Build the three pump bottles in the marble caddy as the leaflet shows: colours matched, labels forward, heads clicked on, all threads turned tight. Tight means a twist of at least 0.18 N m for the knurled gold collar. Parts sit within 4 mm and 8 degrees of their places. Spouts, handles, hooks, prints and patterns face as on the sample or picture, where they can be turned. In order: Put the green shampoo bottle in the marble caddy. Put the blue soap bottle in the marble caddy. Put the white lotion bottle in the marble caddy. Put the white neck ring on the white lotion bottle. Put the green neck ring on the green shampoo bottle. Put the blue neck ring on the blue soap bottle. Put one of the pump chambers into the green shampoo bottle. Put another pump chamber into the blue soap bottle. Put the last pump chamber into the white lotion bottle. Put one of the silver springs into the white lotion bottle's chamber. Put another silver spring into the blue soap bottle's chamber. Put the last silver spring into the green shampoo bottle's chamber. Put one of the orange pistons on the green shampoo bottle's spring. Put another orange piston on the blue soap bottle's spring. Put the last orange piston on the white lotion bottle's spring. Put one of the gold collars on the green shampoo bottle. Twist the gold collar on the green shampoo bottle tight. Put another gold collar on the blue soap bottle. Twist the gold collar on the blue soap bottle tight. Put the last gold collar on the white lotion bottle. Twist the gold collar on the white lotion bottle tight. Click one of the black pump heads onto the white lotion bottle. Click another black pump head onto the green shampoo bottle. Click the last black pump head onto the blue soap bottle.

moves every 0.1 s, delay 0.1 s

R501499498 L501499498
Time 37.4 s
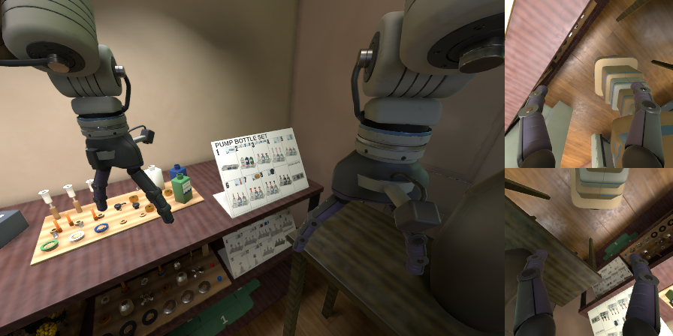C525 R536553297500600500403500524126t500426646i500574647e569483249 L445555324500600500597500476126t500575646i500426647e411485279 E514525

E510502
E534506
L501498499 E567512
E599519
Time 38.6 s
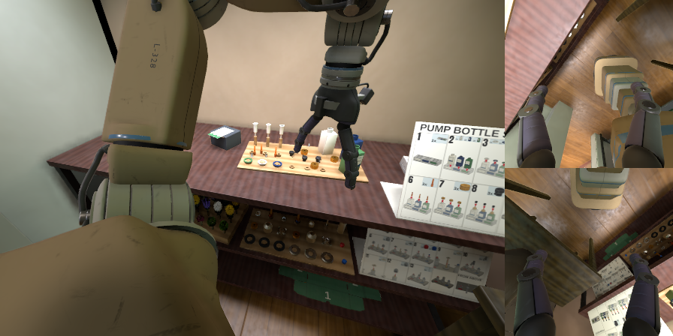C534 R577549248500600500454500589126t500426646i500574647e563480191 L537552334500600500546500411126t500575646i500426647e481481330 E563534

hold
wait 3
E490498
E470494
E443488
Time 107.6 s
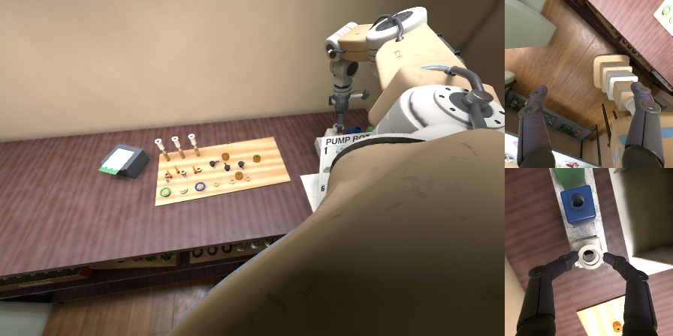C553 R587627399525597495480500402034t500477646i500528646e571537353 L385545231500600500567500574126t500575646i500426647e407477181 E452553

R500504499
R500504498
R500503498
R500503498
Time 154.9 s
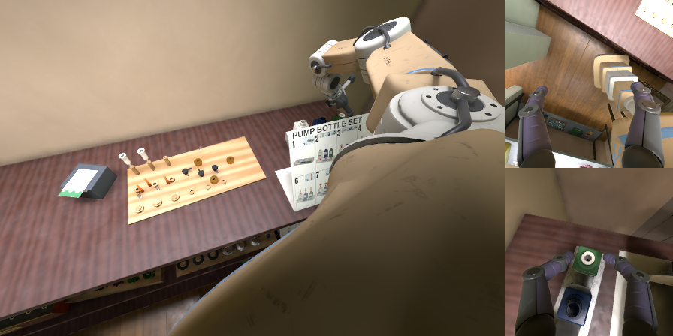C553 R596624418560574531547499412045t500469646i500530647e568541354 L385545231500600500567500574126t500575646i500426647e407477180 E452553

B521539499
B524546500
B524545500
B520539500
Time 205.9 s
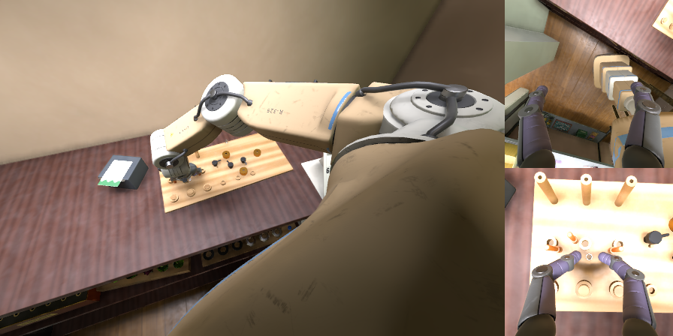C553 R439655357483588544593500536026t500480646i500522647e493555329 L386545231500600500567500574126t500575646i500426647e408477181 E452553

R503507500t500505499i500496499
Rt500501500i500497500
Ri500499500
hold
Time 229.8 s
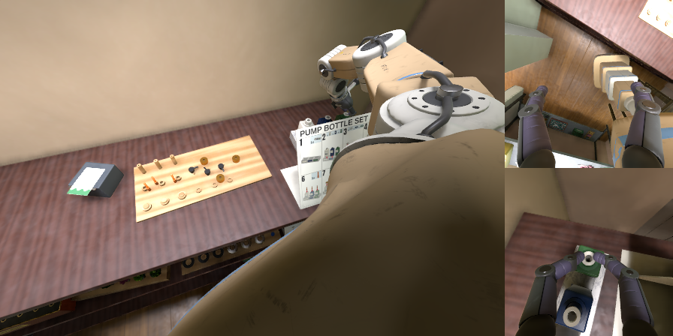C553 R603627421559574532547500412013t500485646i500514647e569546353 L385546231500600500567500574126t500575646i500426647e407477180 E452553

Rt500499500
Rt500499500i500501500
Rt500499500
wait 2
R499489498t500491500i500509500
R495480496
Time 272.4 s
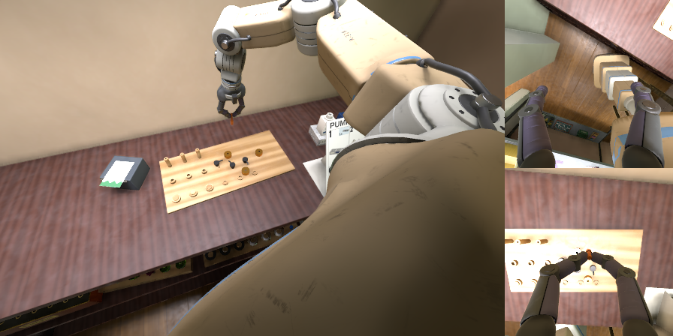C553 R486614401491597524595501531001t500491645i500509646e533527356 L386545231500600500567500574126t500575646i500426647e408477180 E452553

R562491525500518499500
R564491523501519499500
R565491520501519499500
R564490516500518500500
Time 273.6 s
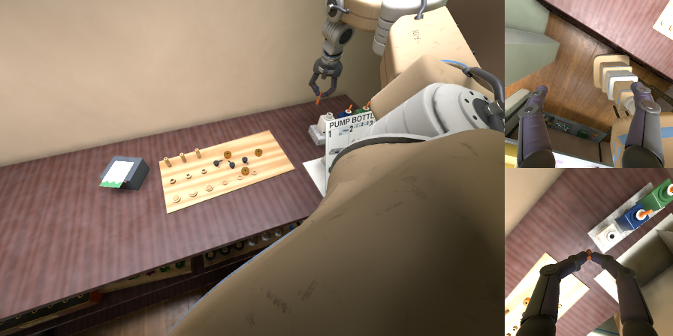C553 R572606420512597522588500452001t500491645i500509646e571528353 L385545231500600500567500574126t500575646i500426647e407477181 E452553

R534514497
R520515497
R507512498500500500500
R500506498
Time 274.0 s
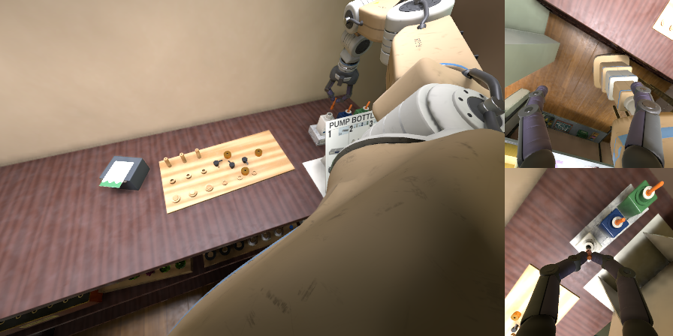C553 R585612420513597522585500448001t500491645i500509646e575532352 L385545231500600500567500574126t500575646i500426647e407477181 E452553

R499500498
hold
hold
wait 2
R499498497
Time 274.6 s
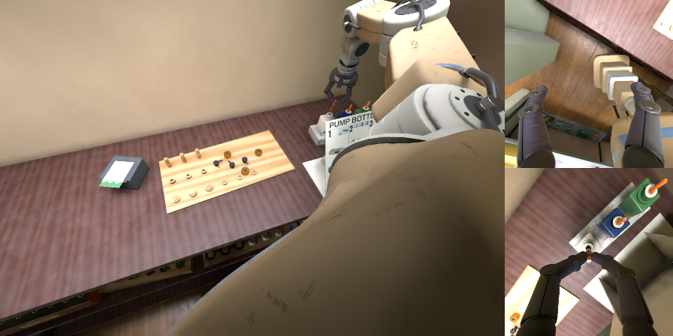C553 R585613420513597522585500448001t500491645i500509646e574533352 L385545231500600500567500574126t500575646i500426647e407477181 E452553

R497498497
R497497497
hold
hold
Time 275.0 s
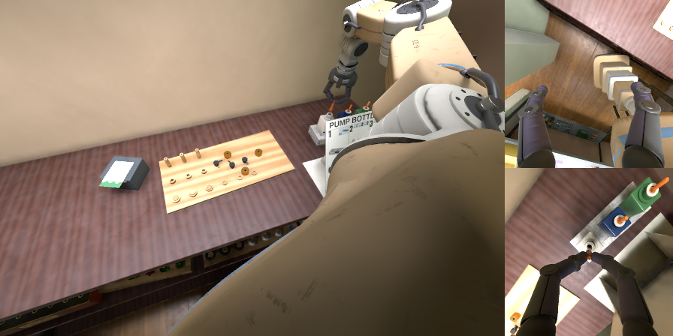C553 R584613420513597522585500448001t500491645i500509646e575532352 L385545231500600500567500574126t500575646i500426647e407477181 E452553

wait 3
R500499498
R501501499
R502502500
R502502500
R502503499499500500500
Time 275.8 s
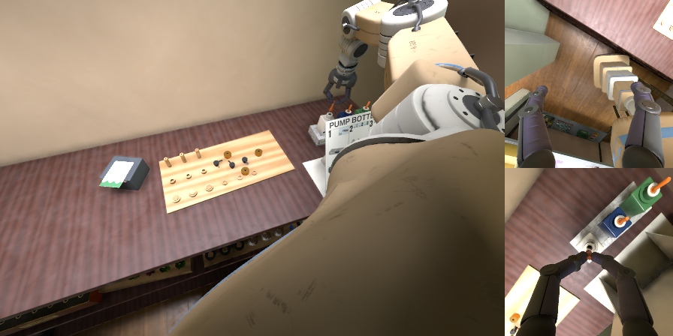C553 R584614420513597522585500448001t500491645i500509646e574533353 L385545231500600500567500574126t500575646i500426647e407477181 E452553

R502503499
R501503499
R500503498
R500503497
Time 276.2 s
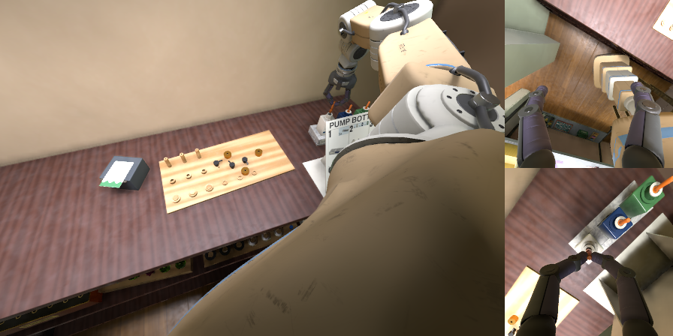C553 R585617421513597521585499448001t500491645i500509646e571535354 L385545231500600500567500574126t500575646i500426647e407477181 E452553

R500503497
R500504498
R500504498
R500503498
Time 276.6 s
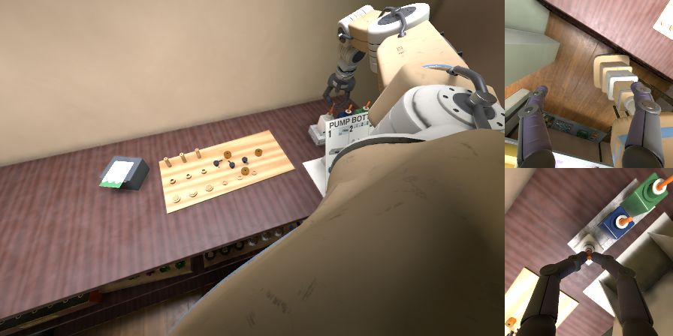C553 R585619421513597521585499448001t500491645i500509646e570536354 L385545231500600500567500574126t500575646i500426647e407477181 E452553

R500504497
R500505498
R500505498
R500505498
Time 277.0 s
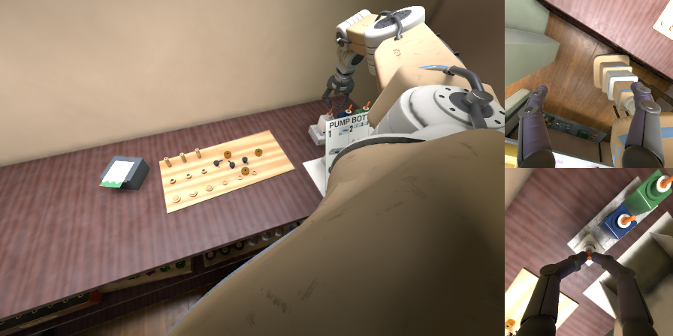C553 R585621421513597521585499448001t500492645i500509646e570537354 L385545232500600500567500574126t500575646i500426647e407477181 E452553

R500505498
R501505497
R501504497
R500503498
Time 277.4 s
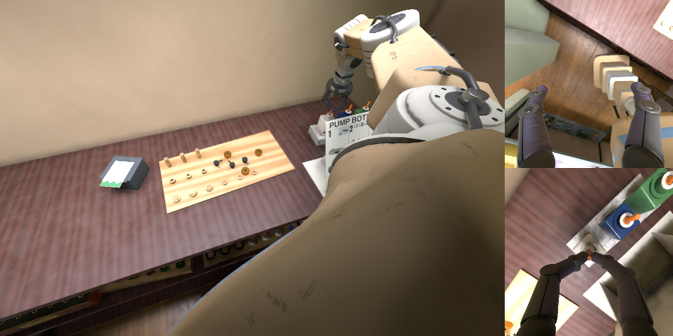C553 R585623421513597521585499448001t500492645i500509646e570538354 L385545232500600500567500574126t500575646i500426647e407477181 E452553

hold
hold
hold
R501499498t500508497i500487495
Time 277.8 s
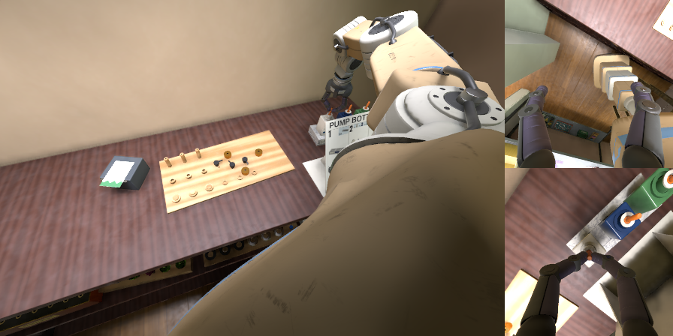C553 R585624421513597521585500448001t500492645i500509646e569539355 L385545232500600500567500574126t500575646i500426647e407477181 E452553

R501498498t500499500i500499500
R501498498t500498500i500502500
Rt500496500i500504500
Rt500494500i500505500
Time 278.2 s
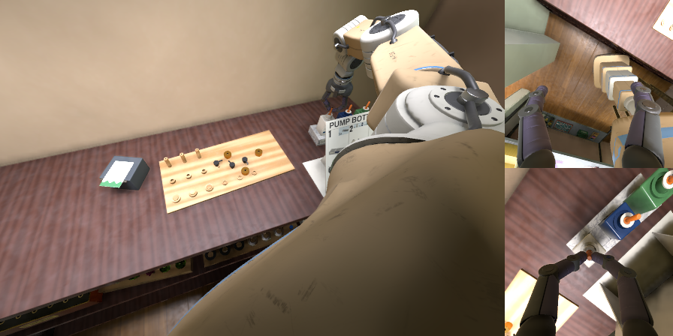C553 R585624421513597521585499448005t500489646i500511646e569538354 L385545232500600500567500574126t500575646i500426647e407477181 E452553

Rt500494500i500506500
Ri500503500
hold
hold
R500497497
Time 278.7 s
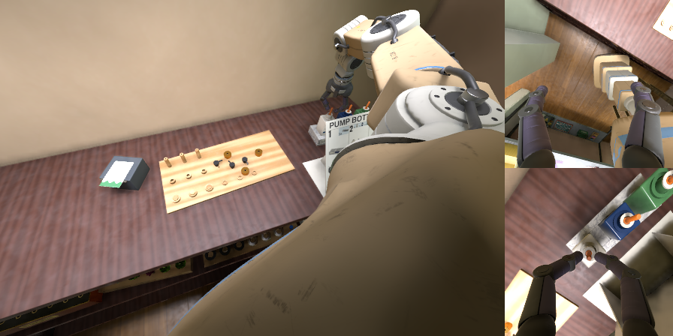C553 R585624421513597521585499448016t500483646i500516646e570538354 L385545231500600500567500574126t500575646i500426647e407477181 E452553

hold
R500498497
hold
hold
R498489497t500487500i500513500
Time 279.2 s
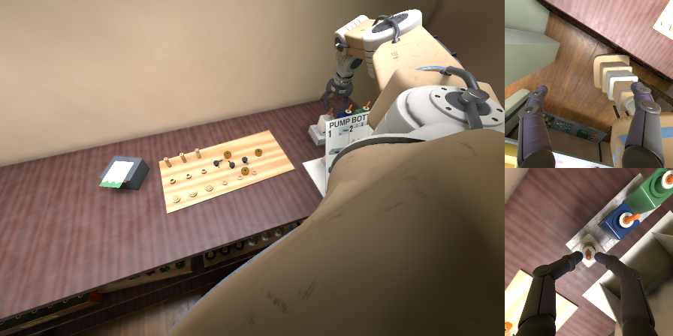C553 R585623421513597521585499448017t500483646i500516646e570538354 L385545231500600500567500574126t500575646i500426647e407477181 E452553

R494481496t500479500i500522500
R477481490
R459485485500499500500t500489500
R445492481500496499500i500505500
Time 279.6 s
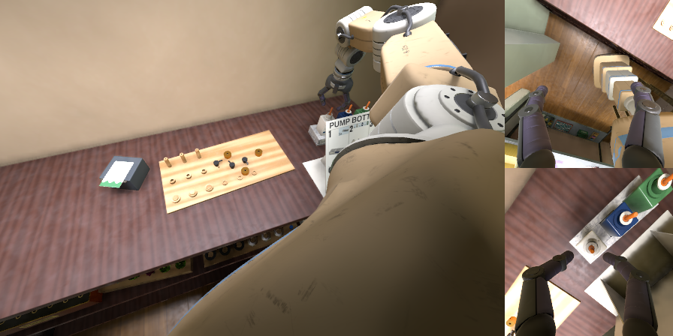C553 R581618419513597521585500448051t500465646i500533647e573534353 L385545231500600500567500574126t500575646i500426647e407477181 E452553

R437500479500494500500
R434505479500493500500
R434507478499492500500
R436508478499492501500
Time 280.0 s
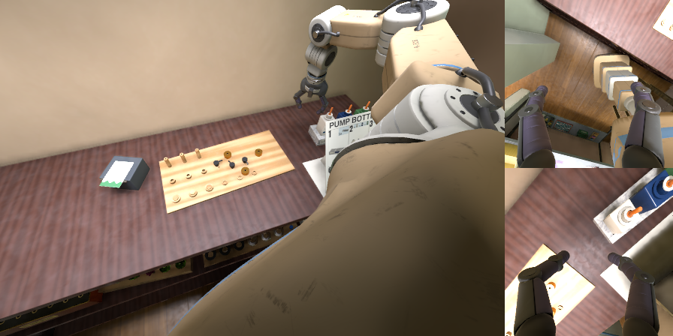C553 R555618412513596523589499455059t500461646i500538646e573533353 L385545232500600500567500574126t500575646i500426647e407477181 E452553

R434508478500492501500
R436508479500493501500
R434509478500492501500
R437510479500492501500
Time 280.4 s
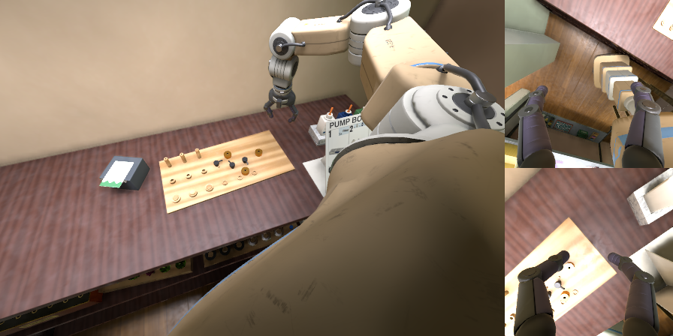C553 R526622403510596524594499465060t500461646i500538647e559534357 L385545231500600500567500574126t500575646i500426647e407477181 E452553

R436512479500492501500
R437515480500493500500
R440520480500493500500
R445527481500493501500
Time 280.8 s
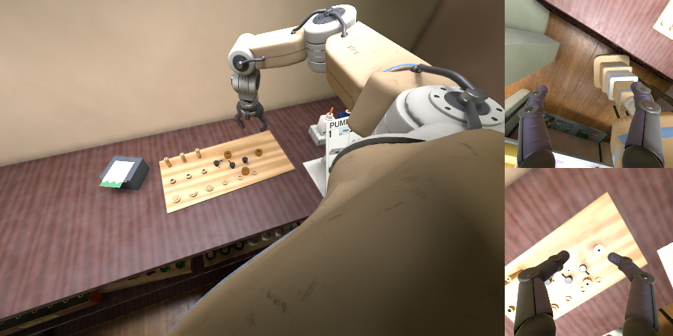C553 R498628395507597525597499476060t500461646i500538647e537538357 L386545231500600500567500574126t500575646i500426647e407477181 E452553

R450534483500493501500
R466535489
R481533493501498501500
R493524497
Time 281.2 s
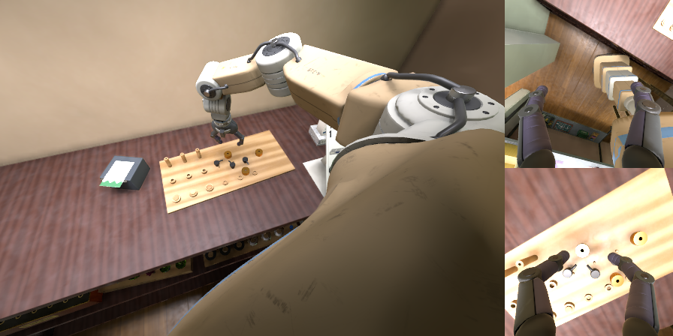C553 R478642389505597525599499485060t500461646i500538647e517548350 L386545231500600500567500574126t500575646i500426647e408477181 E452553

R500514499501499500500
R502506500
hold
R501498499
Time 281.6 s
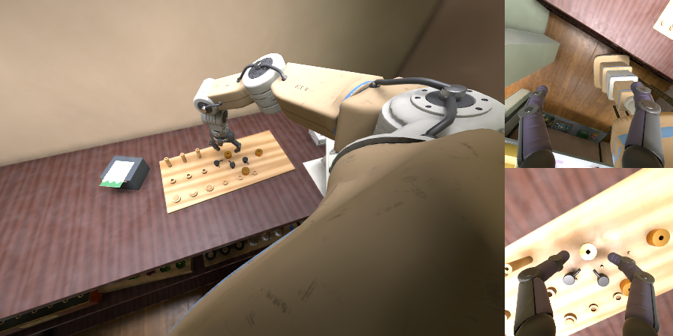C553 R475651388504597526599499486060t500461646i500538647e512554346 L386545231500600500567500574126t500575646i500426647e408477180 E452553

hold
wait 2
R503499500
hold
hold
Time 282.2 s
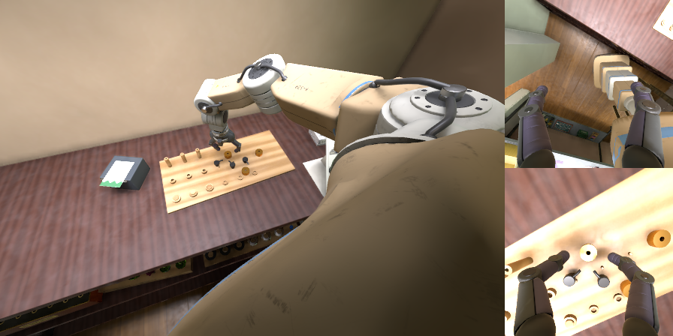C553 R475651389504596526599500486060t500461646i500538647e512554346 L386545231500600500567500574126t500575646i500426647e408477181 E452553

R502498499
hold
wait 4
R501503498t500505500i500495500
R500508498
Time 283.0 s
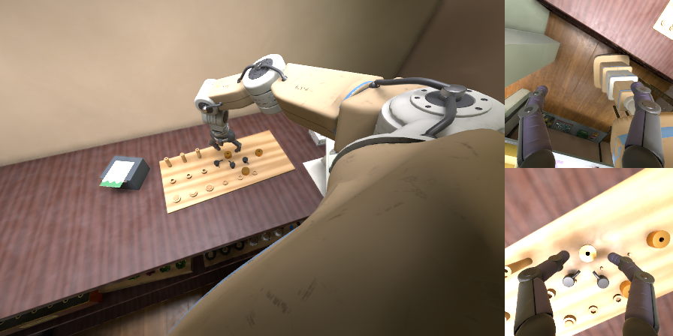C553 R476651389504596526599500486059t500461646i500538647e512554346 L386545231500600500567500574126t500575646i500426647e408477181 E452553

R499511498t500505500i500495500
R500512498t500505500i500495500
R501510498t500505500i500495500
R502507498t500502500
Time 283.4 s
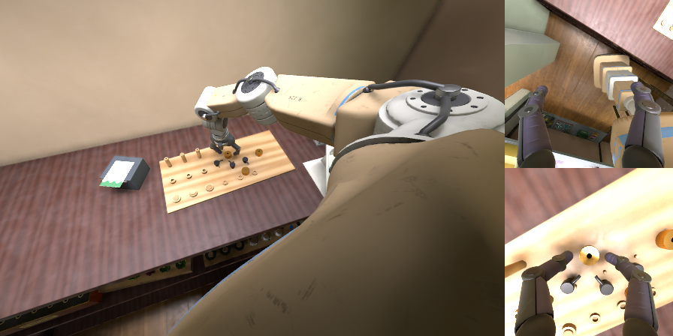C553 R475657389504597526599499486047t500468646i500532647e508558342 L386545231500600500567500574126t500575646i500426647e408477181 E452553

R502502498t500508498i500488497
Rt500504499i500494499
Rt500510498i500486497
R502498498t500497501i500505501
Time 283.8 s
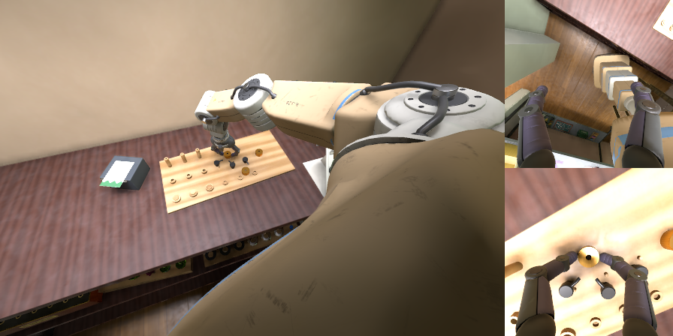C553 R475658389504597526599500486032t500474645i500523645e507561340 L386545231500600500567500574126t500575646i500426647e408477181 E452553

Ri500506502
Rt500494502i500508502
Rt500503501i500497501
Ri500495500
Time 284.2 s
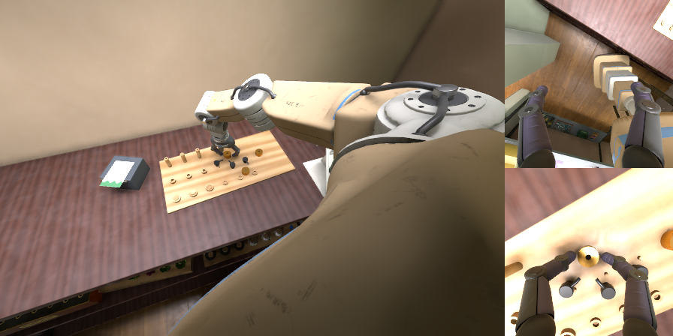C553 R475658389504596526599500486040t500471646i500528647e507561340 L386545231500600500567500574126t500575646i500426647e408477181 E452553

Rt500506500
Rt500506500i500494500
Rt500506500i500495500
Rt500504499i500495499
Rt500511496i500483494
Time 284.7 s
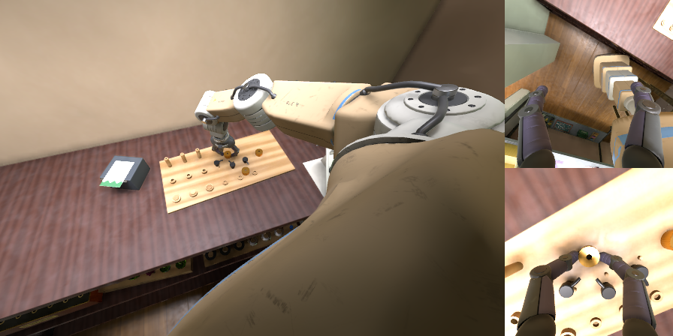C553 R475658389504596526599500486028t500478647i500523647e507561340 L386545231500600500567500574126t500575646i500426647e408477181 E452553

Rt500519492i500472487
Rt500522490i500468484
Rt500522490i500467484
Ri500468485
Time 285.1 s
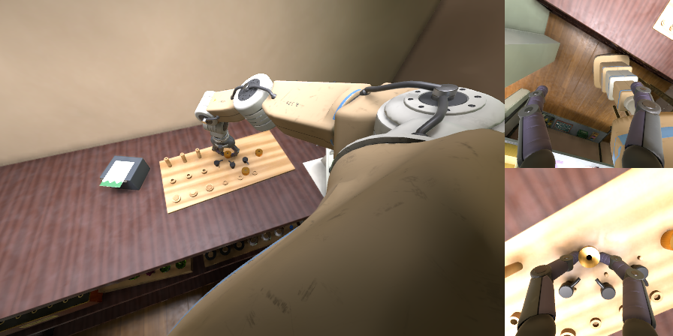C553 R475658389504597526599500486025t500479646i500521646e507561340 L386545231500600500567500574126t500575646i500426647e408477181 E452553

hold
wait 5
R503490497
R503481497
R503478498
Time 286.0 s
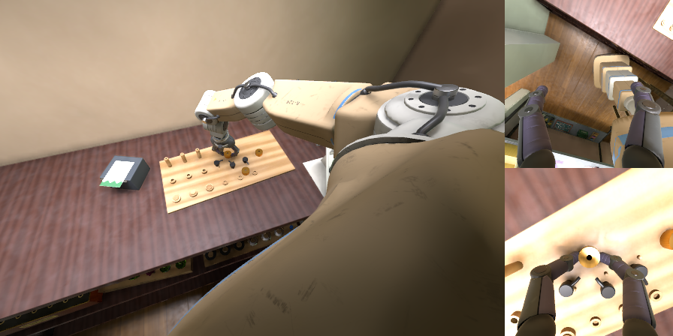C553 R475657389504596526599500486025t500479646i500521646e508559342 L386545231500600500567500574126t500575646i500426647e408477181 E452553

R502479499
R501487499
hold
hold
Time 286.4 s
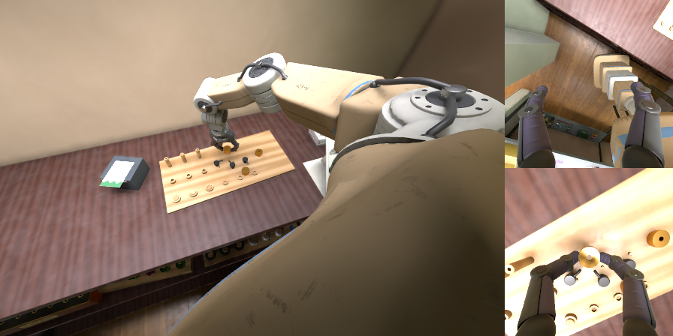C553 R475650389504596526599500486025t500479646i500521646e512553346 L386545231500600500567500574126t500575646i500426647e408477181 E452553

R502498498
hold
hold
hold
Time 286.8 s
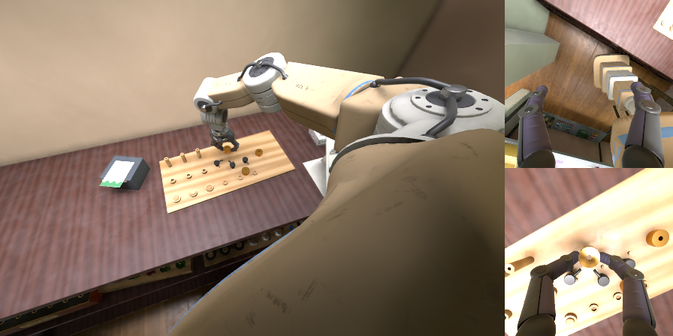C553 R475650388504596526599500486025t500479646i500521646e512553346 L386545231500600500567500574126t500575646i500426647e408477181 E452553

hold
R501498499
hold
R501499499
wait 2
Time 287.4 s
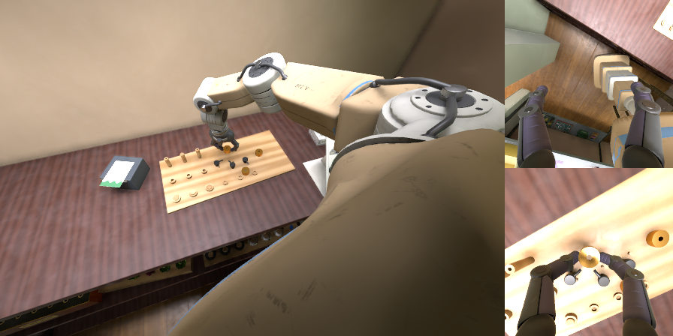C553 R475650389504596526599500486025t500479646i500521646e512553346 L386545231500600500567500574126t500575646i500426647e408477181 E452553

hold
B499498501
B495491502
B489482504
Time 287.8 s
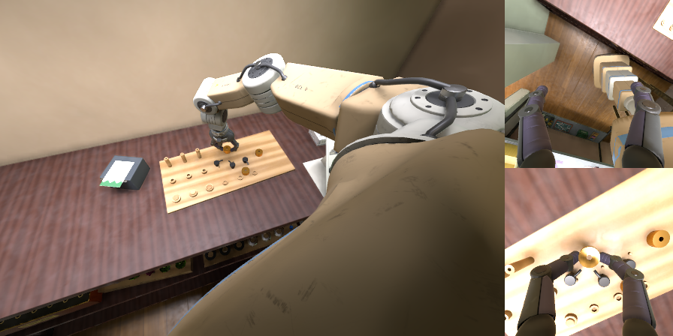C553 R475650389504596526599499486025t500479646i500521646e512553346 L386545231500600500567500574126t500575646i500426647e408477181 E452553

B483473506
B479465507
B476459508
B473455509
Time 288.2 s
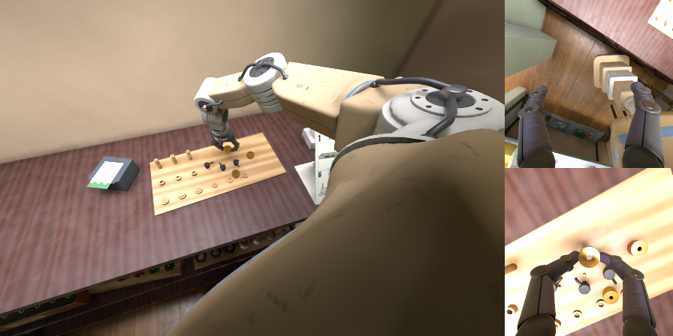C553 R476650389504596526599500486025t500479646i500521646e511553346 L386545231500600500567500574126t500575646i500426647e406477180 E452553

B472453510
R501498498 B472453510
B473454510
B474457509
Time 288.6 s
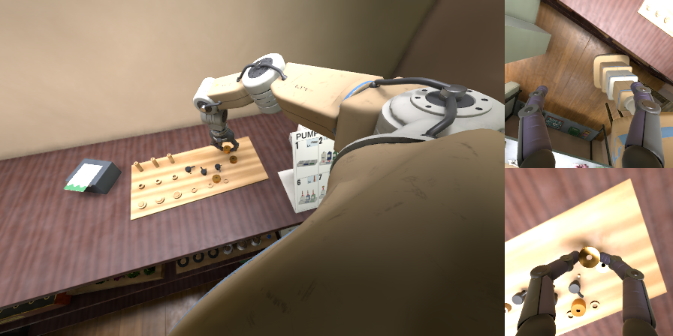C553 R475650389504596526599500486025t500479646i500521646e509553345 L386545231500600500567500574126t500575646i500426647e405477180 E452553

B478464508
B483472506
R499498497500500500500 B488480504
B494490502
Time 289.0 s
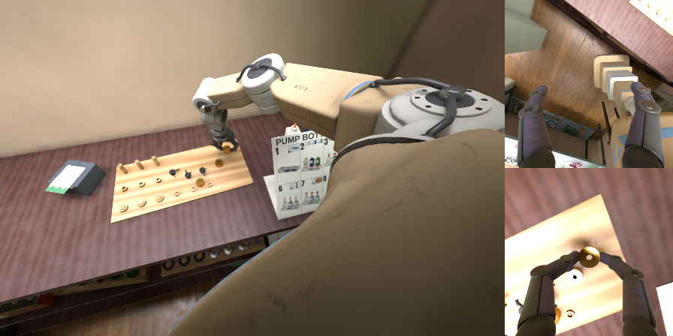C553 R474650389504597526599500486025t500479646i500521646e509553345 L385545231500600500567500574126t500575646i500426647e405477180 E452553

R499497498
hold
hold
hold
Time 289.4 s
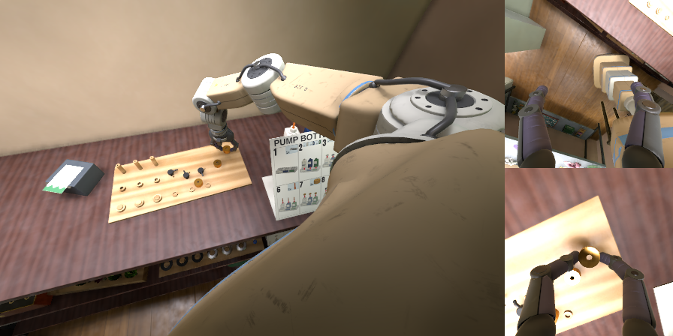C553 R475650389504597526599500486025t500479646i500521646e511553346 L385545231500600500567500574126t500575646i500426647e408477181 E452553

hold
hold
hold
hold
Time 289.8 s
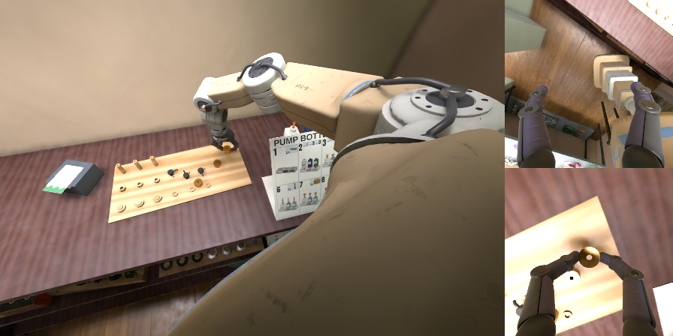C553 R475650389504597526599500486025t500479646i500521646e512553346 L386545231500600500567500574126t500575646i500426647e408477180 E452553

R501489498
R503478499
R510466500500502500500
R520458501500504500500
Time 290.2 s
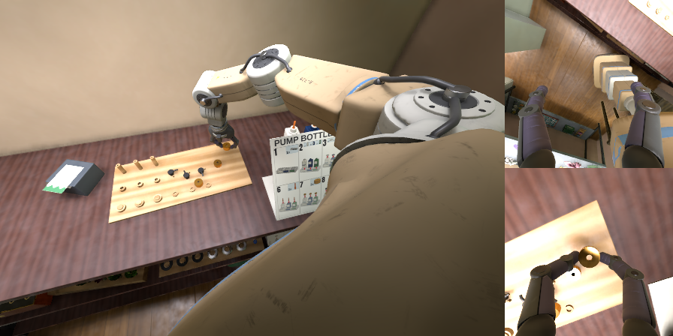C553 R476644389504597526599500486025t500479646i500521646e514550348 L386545231500600500567500574126t500575646i500426647e408477181 E452553

R534455504500511500500
R548457507499518500500
R557465509499522500500e538474512
R562471510500524499500e538472507
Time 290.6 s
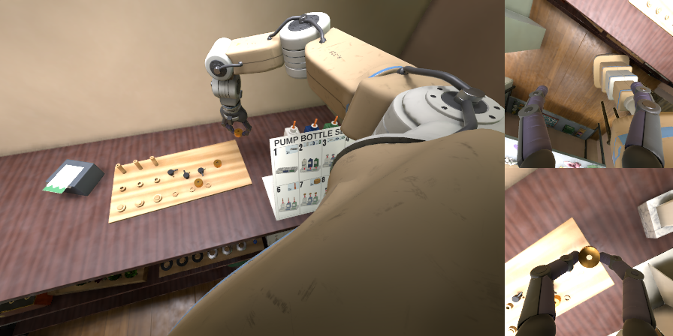C553 R491626391508597525594501467025t500479646i500521646e529539356 L386545231500600500567500574126t500575646i500426647e408477181 E452553

R565477510499525499500e537477504
R565481510499525499500e537485501
R566483510499525499500e537488499
R565485510500524499500e535491497
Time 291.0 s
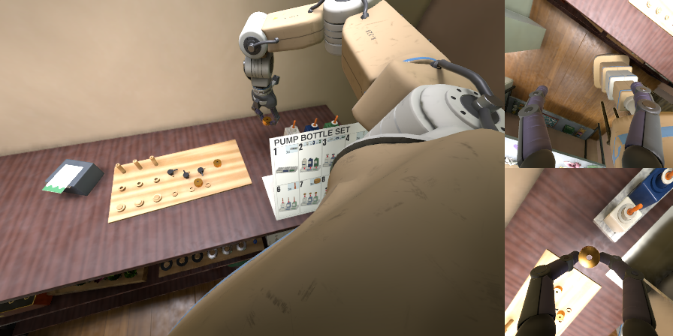C553 R519616396516597520576500435025t500479646i500521646e547528358 L386544231500600500567500574126t500575646i500426647e408477181 E452553

R564486511500524499500
R566487510500524499500
R566486510500524500500
R566488510500524499500
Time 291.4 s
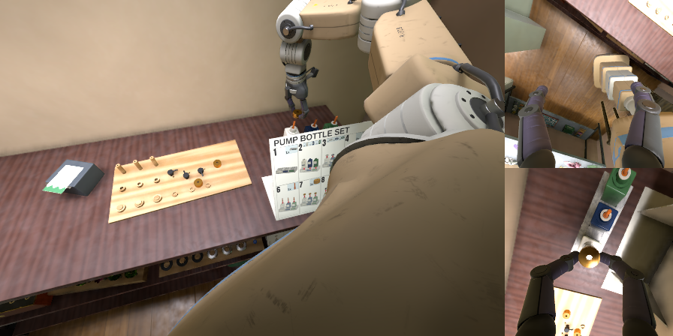C553 R547612401522597512549500413025t500479646i500521646e563527356 L385545232500600500567500574126t500575646i500426647e407477181 E452553

R564492510500522499500
R559497509501519499500
R548505507501513499500
R533512505501506499500
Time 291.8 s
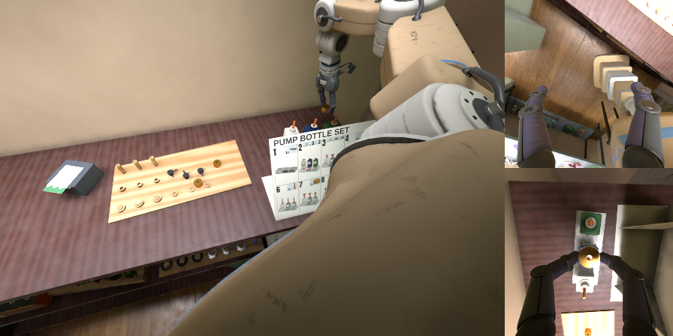C553 R574610405524597504519500402025t500479646i500521646e571528353 L385545231500600500567500574126t500575646i500426647e407477181 E452553

R517513502
R506511500
R501506498
hold
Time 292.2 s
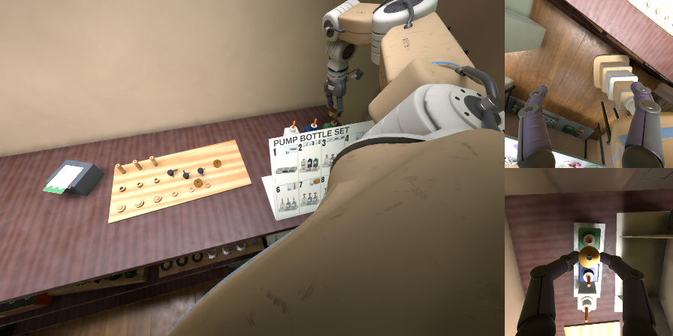C553 R581616406525597504516500401025t500479646i500521646e570532354 L385545231500600500567500574126t500575646i500426647e407477181 E452553

R500498498
hold
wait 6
R499497498
hold
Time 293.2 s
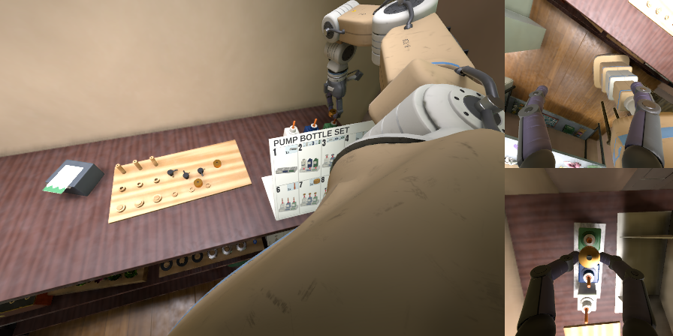C553 R581616406525597504516500401025t500479646i500521646e571532354 L385545231500600500567500574126t500575646i500426647e407477181 E452553

hold
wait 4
R501499498
R503500498
R505500499
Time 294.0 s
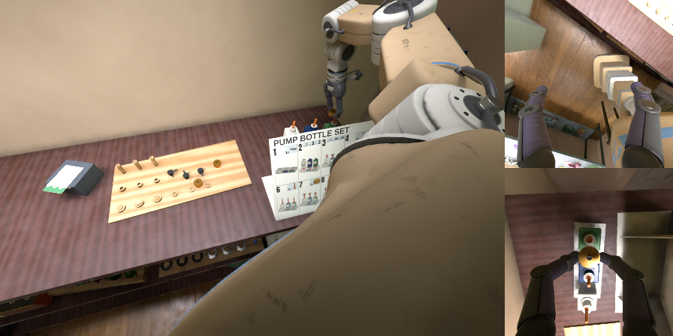C553 R581616406525597504516500401025t500479646i500521646e571532354 L385545231500600500567500574126t500575646i500426647e407477181 E452553

R505500499
R505500499
R505500499
R505500499
